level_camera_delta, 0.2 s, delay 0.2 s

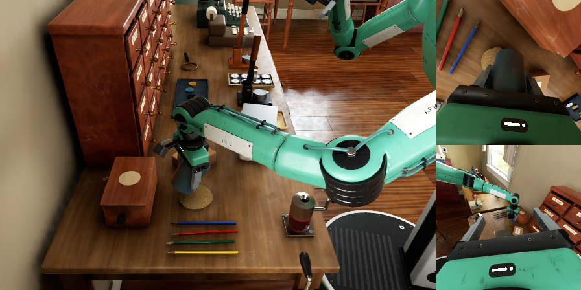R 241 268 996, -54 23 -81, -82 -37 44, 110. L -67 643 705, -10 99 11, -51 -14 85, 70. Camera 723, 1 61 79, 100 -2 0

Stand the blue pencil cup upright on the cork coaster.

R500500500 L509502495513487470490
